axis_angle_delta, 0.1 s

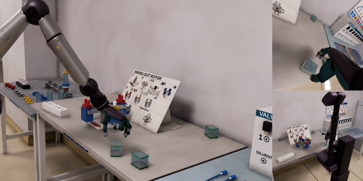R 543 -314 97, 0 0 -100, 87 -50 0, 68, tips 15 5 124, 24 88 125, 6 88 125, -10 40 66, -21 39 59. Base. Camera -146 -1378 589, 58 78 -23, 81 -59 3

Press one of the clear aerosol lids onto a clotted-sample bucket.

position: 0.1 0.1 -1.2; gripper: 5.8; thumb: 0.0 0.6 0.0; index: 0.0 -0.5 0.0; middle: 0.0 -0.5 0.0; little: -0.1 0.0 0.0
base: 0.0 0.0 0.0
